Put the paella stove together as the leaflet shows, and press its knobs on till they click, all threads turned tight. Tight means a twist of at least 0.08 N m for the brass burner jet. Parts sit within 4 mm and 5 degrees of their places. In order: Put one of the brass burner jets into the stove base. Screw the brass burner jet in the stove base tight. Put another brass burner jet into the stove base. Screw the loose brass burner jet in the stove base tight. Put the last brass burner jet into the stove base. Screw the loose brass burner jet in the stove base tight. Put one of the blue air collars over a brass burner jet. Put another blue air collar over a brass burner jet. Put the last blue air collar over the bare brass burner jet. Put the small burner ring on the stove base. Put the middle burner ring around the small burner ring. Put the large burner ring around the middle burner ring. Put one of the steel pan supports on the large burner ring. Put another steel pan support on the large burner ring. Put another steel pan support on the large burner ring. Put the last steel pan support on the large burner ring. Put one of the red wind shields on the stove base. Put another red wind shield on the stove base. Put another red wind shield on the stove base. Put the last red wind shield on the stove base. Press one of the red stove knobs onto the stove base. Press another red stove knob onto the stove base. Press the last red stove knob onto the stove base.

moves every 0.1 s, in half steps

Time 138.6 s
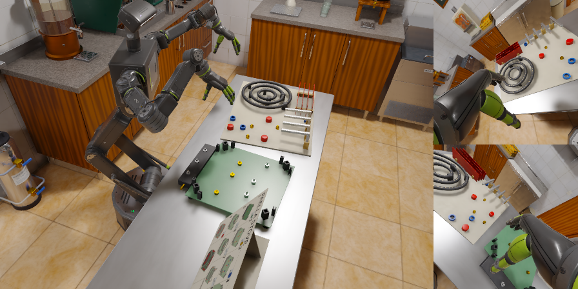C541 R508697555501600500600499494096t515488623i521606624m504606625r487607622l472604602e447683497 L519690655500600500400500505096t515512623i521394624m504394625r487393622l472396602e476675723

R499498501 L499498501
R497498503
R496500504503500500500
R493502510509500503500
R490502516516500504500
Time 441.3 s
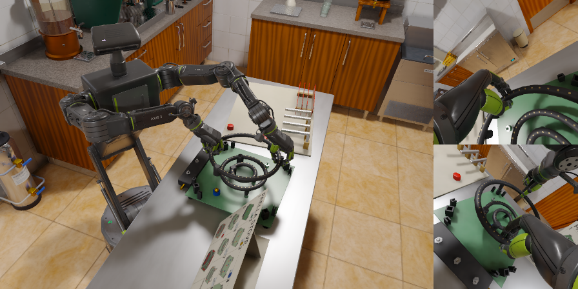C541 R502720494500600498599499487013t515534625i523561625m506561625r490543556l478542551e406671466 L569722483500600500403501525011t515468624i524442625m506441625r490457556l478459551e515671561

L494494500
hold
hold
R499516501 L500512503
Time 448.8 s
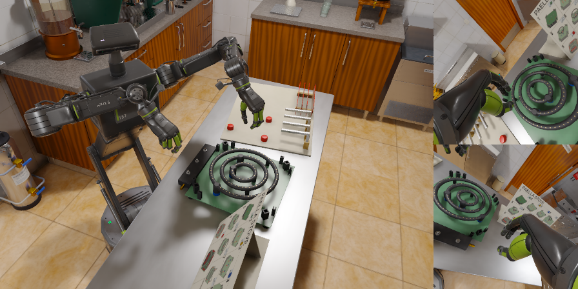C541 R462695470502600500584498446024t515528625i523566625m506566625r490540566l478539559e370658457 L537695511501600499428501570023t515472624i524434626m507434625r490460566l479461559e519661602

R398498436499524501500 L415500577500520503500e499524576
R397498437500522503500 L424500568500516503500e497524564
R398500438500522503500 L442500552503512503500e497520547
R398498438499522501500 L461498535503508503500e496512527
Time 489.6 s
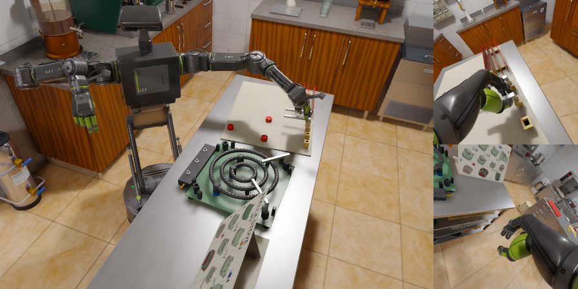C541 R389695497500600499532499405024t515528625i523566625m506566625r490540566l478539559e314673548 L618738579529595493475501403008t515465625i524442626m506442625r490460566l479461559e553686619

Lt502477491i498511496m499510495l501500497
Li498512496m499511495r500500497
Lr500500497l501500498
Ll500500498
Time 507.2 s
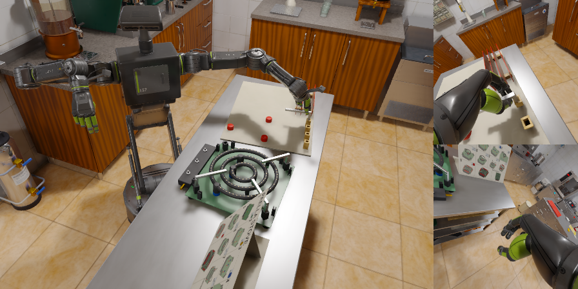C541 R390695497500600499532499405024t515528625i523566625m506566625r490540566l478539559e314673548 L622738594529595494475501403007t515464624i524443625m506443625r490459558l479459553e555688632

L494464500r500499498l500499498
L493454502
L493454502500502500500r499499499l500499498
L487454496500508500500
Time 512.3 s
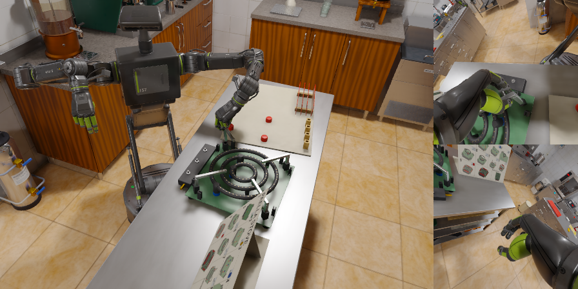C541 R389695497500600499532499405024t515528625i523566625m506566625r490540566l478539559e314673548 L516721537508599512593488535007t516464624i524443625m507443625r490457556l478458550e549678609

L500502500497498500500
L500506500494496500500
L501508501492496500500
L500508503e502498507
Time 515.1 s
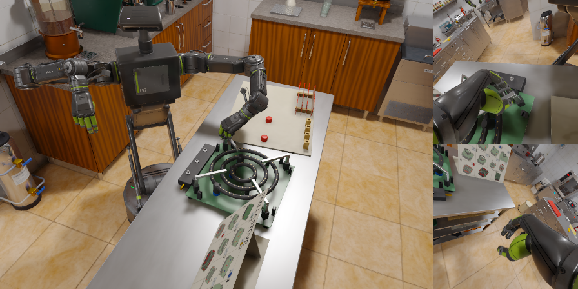C541 R389695497500600499532499405024t515528625i523566625m506566625r490540566l478539559e314673548 L519733535492598517593501537007t517465624i524443625m507444625r490457556l478458550e550685607

L499508501
L499508501
L500508503t502478492m499511494
L500496503
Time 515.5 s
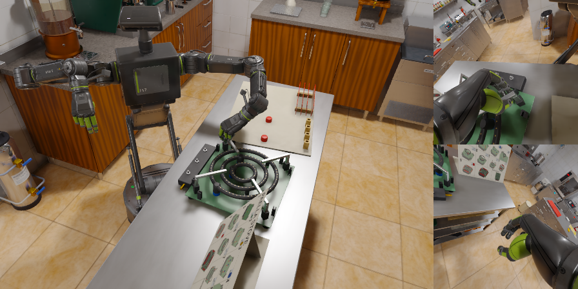C541 R389695497500600499532499405024t515528625i523566625m506566625r490540566l478539559e314673548 L519735535492598516593501537006t517465624i524443625m507444625r490457556l478458550e550685607

hold
L499498501
hold
hold
hold
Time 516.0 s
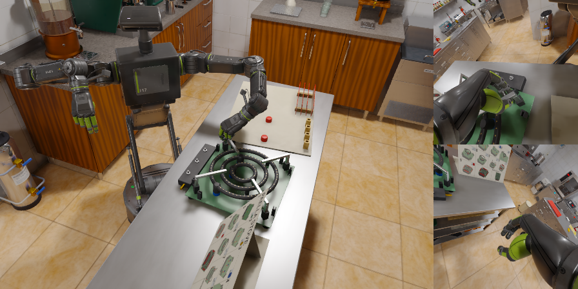C541 R389695497500600499532499405024t515528625i523566625m506566625r490540566l478539559e314673548 L519734535493598517593501537007t516465624i524443625m507444625r490457556l478458550e550685607

Lt501483494i498509497m499508496
L500496503t500494498i499503499m500503499
Lt500501500i500499500m500499500
Lt500503500i500497500m500497500
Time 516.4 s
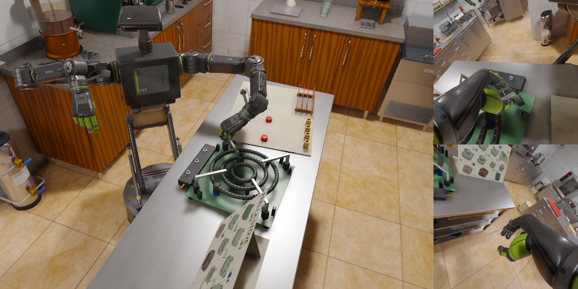C541 R389695497500600499532499405024t515528625i523566625m506566625r490540566l478539559e314673548 L520734535493598517593501537010t516467625i524442625m507442626r490457556l478458550e550685607

Lt500505500i500495500m500495500
Lt500510500i500489500m500488499r500502503l500502504
Lt500507500i500492500m499491500r500501503l500501503
Lt499504500r500502507l501502506
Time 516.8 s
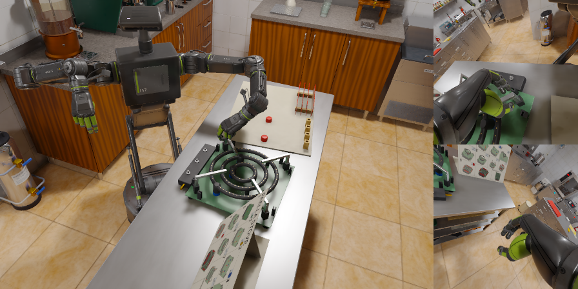C541 R389695497500600499532499405024t515528625i523566625m506566625r490540566l478539559e314673548 L519734535493598517593501537028t516475625i524432625m507432625r490458559l478459553e550685607

L499496501t499500500r500500504l500501503
L499482501r500500504
L499466501r500500502l500500502
L499448501r500500502
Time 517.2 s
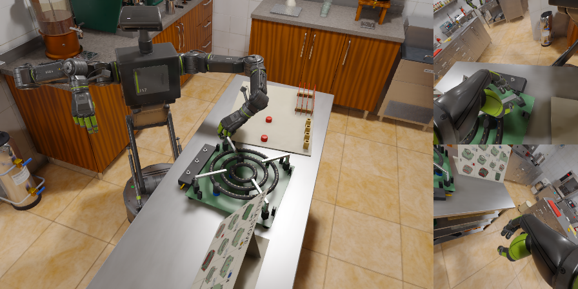C541 R389695497500600499532499405024t515528625i523566625m506566625r490540566l478539559e314673548 L519730535492598516593501537028t515475625i524432625m506431626r490459564l478461557e550684607

L500440503
L500446503r500501501l501500502
L499458501r500501501
L499476501
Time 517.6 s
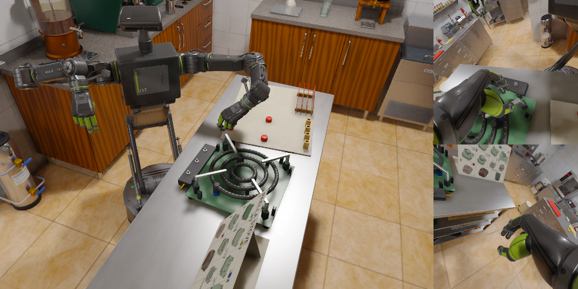C541 R389695497500600499532499405024t515528625i523566625m506566625r490540566l478539559e314673548 L519720535493598516593501537028t515475625i524432625m506431626r490459565l479461559e549681606

Lr500500501
hold
hold
B499501504
B495505517
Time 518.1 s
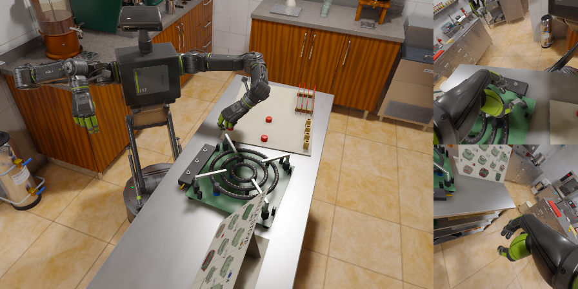C541 R390695497500600499532499405024t515528625i523566625m506566625r490540566l478539559e314673548 L520719536492598517592501538028t515475625i524432625m506431626r490459566l479461560e549681607

B490510535
B486514548
B486515549
B488512541
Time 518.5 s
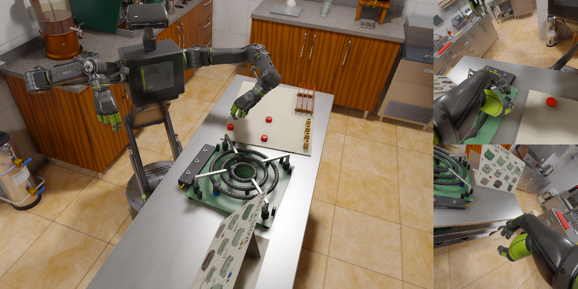C541 R412694503500600498545499411024t515528625i523566625m506566625r490540566l478539559e328673542 L535719558490598515587501550028t515475625i524432625m506431626r490459566l479461560e553681630

B493507523
hold
hold
hold
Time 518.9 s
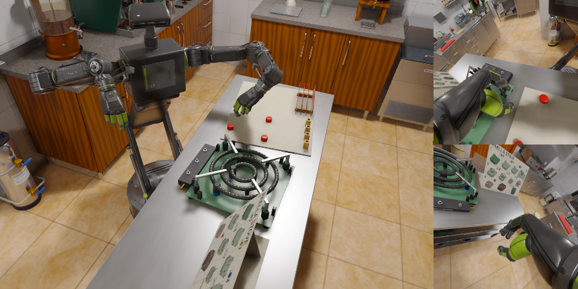C541 R414695502500600499547499412024t515528625i523566625m506566625r490540566l478539559e332674541 L536719561490598515585501552028t515475625i524432625m506431626r490459566l479461560e554681636

hold
hold
hold
hold
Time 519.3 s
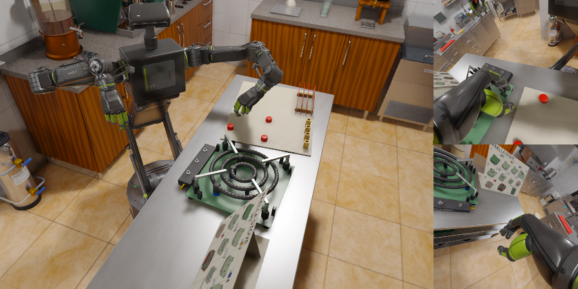C541 R415694503500600499547499412024t515528625i523566625m506566625r490540566l478539559e332673540 L537719562490598515585501552028t515475625i524432625m506431626r490459566l479461560e554681637

hold
L501496501t500498500i500501500m500502500
L513482512500492500500t500494500i500505500m500506500
L530468526499484499500
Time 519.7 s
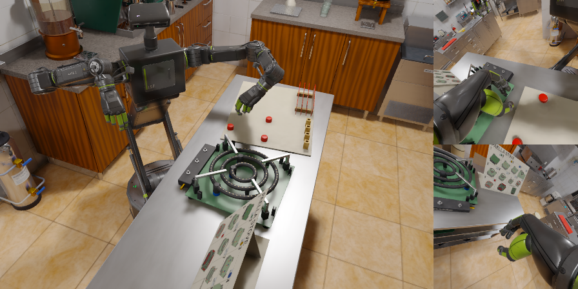C541 R415695502500600499547499412024t515528625i523566625m506566625r490540566l478539559e332673540 L539717563489598515583501555022t515471625i524435625m506435626r490459566l479461560e554681638

L553460546497474497500t500495500i500505500m500505500
L575462561497464497500t500496499i499502500m500503499
L588470567499458499500t501489497i499505499m500506498r500500498l500500498e502504579
L593480570498452496500t500499500i500501500m500501500r500501500l500501500e499506579
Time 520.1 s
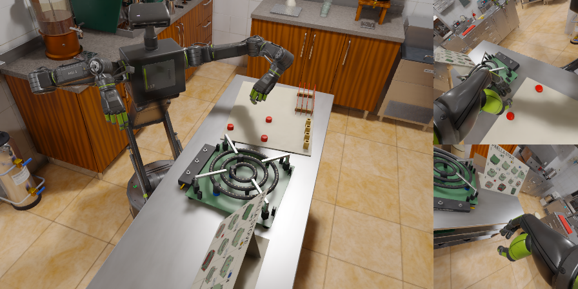C541 R415694503500600499547499412024t515528625i523566625m506566625r490540566l478539559e332673540 L556710576488599510565501576008t516463623i523440625m506441624r490459565l479461559e555681652

L595488572498446496500t500503500e496514579
R499498501 L593492573498444496500t499505502r500500501l500500501
L595494574500442494500m500499500
L593496573500440494500t500501500
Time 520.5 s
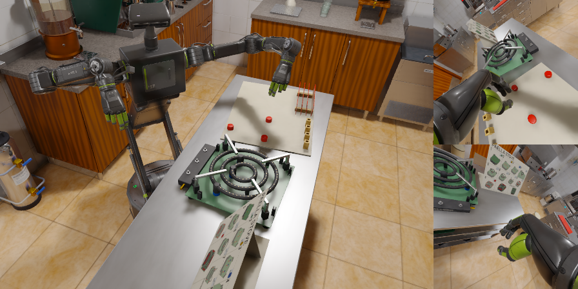C541 R415694503500600499547499412024t515528625i523566625m506566625r490540566l478539559e332674540 L577709591488599503527500596014t515468625i524439625m506439625r490460566l479461560e554685669

L593498573500438494500
L592498572501438493500
L592498572503436494500
L593496570503434494500
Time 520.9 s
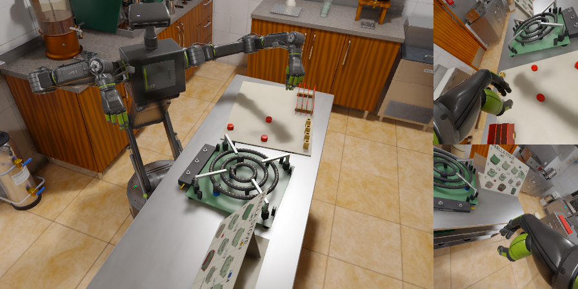C541 R415694503500600499547499412024t515528625i523566625m506566625r490540566l478539559e332673540 L597709607490600499480499598014t515468624i524439625m506439625r490460566l479461560e552690679

L593496570504436493500
L592496572504438493500
L592498569503438494500
L592502569504440496500
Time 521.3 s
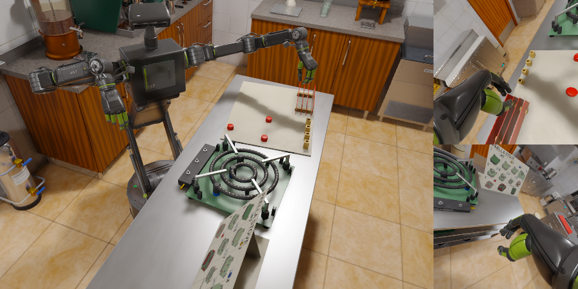C541 R415694503500600499547499412024t515528625i523566625m506566625r490540566l478539559e332673540 L618710622494600498437498578014t515468624i524439625m506439625r490460566l479461560e551691681

L592510569506442494500
L592520566506444494500e502484483
L583540561506448497500
L572558552506452497500
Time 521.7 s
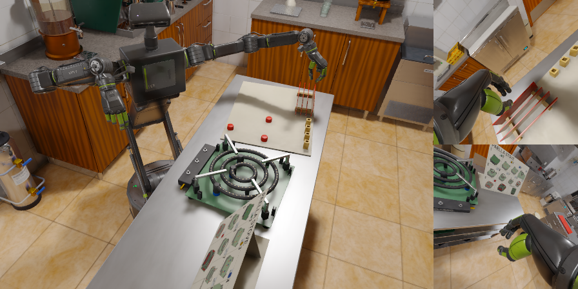C541 R415694503500600499547499412024t515528625i523566625m506566625r490540566l478539559e332673540 L637717636496600499412497547014t515468624i524439625m506439625r490460566l479461560e552689678

L552582539506458497500
L532588522504466496500
L514574511503478497500
L504550504501490499500
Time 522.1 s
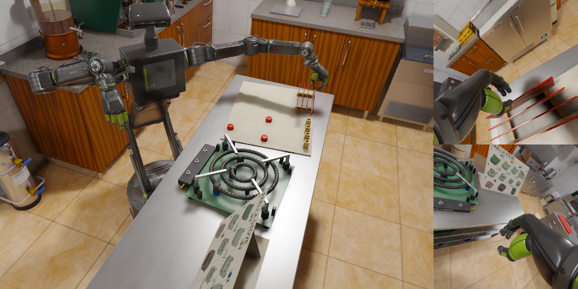C541 R415694503500600499547499412024t515528625i523566625m506566625r490540566l478539559e332673540 L644734641497600501404497527014t515468624i524439625m506439625r490460566l479461560e552691677

L499524501
L497506500
L497498500
hold
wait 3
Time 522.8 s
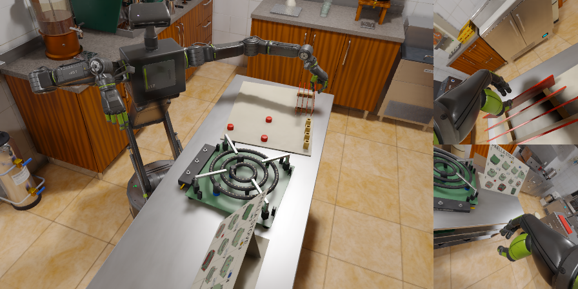C541 R415694503500600499547499412024t515528625i523566625m506566625r490540566l478539559e332673540 L644736641498600501403497526014t515468624i524439625m506439625r490460566l479461560e552692677

L496496499
hold
L496496499500498500500
hold
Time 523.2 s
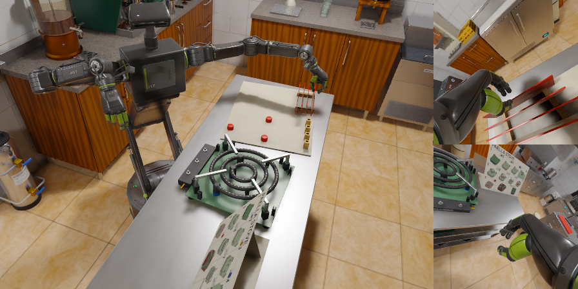C541 R415694503500600499547499412024t515528625i523566625m506566625r490540566l478539559e332673540 L644736641498600501403497525014t515468624i524439625m506439625r490460566l479461560e552692677

L497496500
L496498502
L497514503
L499532504
L499538504499498499500
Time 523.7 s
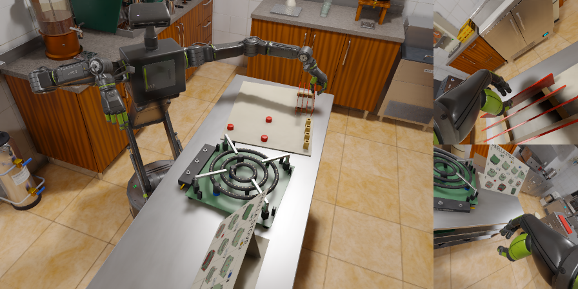C541 R415694503500600499547499412024t515528625i523566625m506566625r490540566l478539559e332673540 L644740641497600501403497525014t515468624i524439625m506439625r490460566l479461560e552693678

L497530503
L496516502
hold
L497496500
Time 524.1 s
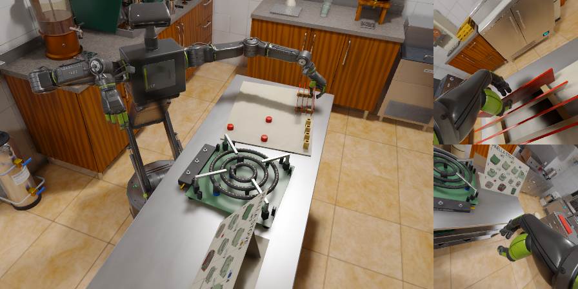C541 R415694503500600499547499412024t515528625i523566625m506566625r490540566l478539559e332673540 L644744642498600501403498524014t515468624i524439625m506439625r490460566l479461560e552694679

hold
Lt500496500i500505500m500505500
hold
Lt500496500i500505500m500505500
Lt500496500i500505500m500505500
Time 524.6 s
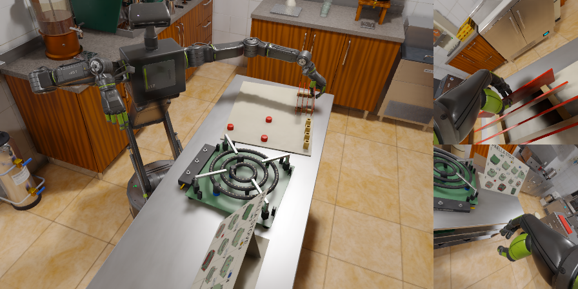C541 R415694503500600499547499412024t515528625i523566625m506566625r490540566l478539559e332673540 L644744642498600501403498524006t515465624i524444625m506444625r490460566l479461560e552694678

Lt500496500i500505500m500505500
Lt500496500i500505500m500505500
Lt500498499i499502499m500502499
Lt501490496i498504497m500504497r500500498l500500498
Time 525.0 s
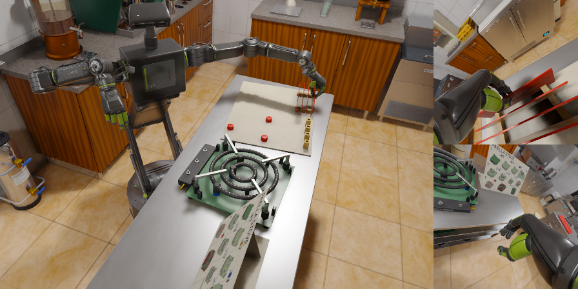C541 R415694503500600499547499412024t515528625i523566625m506566625r490540566l478539559e332673540 L644744642498600501403498524000t515463625i524448626m506448626r490460566l479461560e552694678

Lt502482493i498507496m499507495r500500497l501500497
Lt502481492i498508496m499508495
Lt502482493r500500497l501499497
Lr500500497
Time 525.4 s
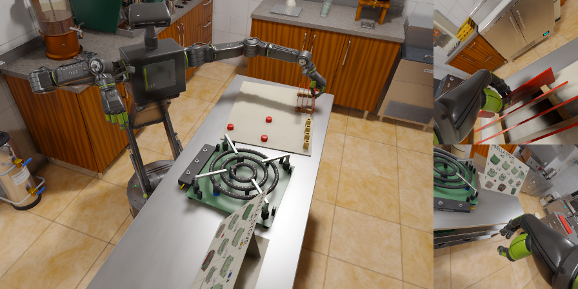C541 R415694503500600499547499412024t515528625i523566625m506566625r490540566l478539559e332673540 L644744642498600501403498524000t515461623i523448625m506448625r490460563l479461556e552694678

Ll500500498
Lr500500497l500500498
L496494502
Lr500499497l500499498
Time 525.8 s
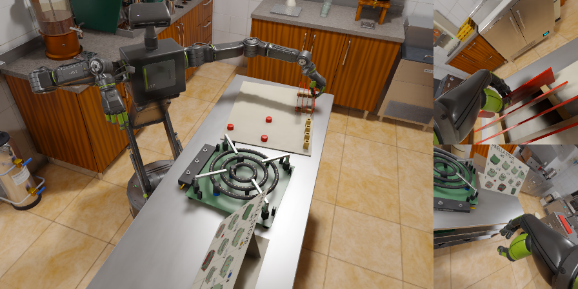C541 R415694503500600499547499412024t515528625i523566625m506566625r490540566l478539559e332673540 L644744642498600501403498524000t515461624i523448625m506448625r491460559l479460554e552694679

hold
L497496500
Li498508497r499499498l500499498
L497488500
L497474500
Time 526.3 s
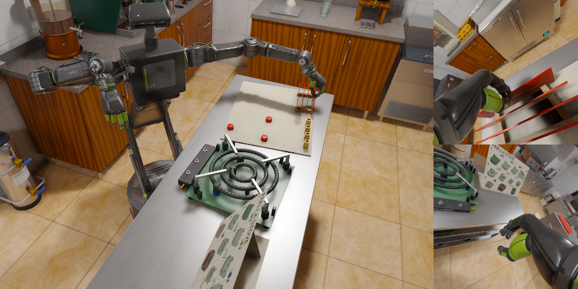C541 R415694503500600499547499412024t515528625i523566625m506566625r490540566l478539559e332673540 L644744642498600501403498524000t515461623i523448625m506448625r490458556l478459551e552694679

L497462500m499509496r500498499
L497458500
L499448501
L497434500
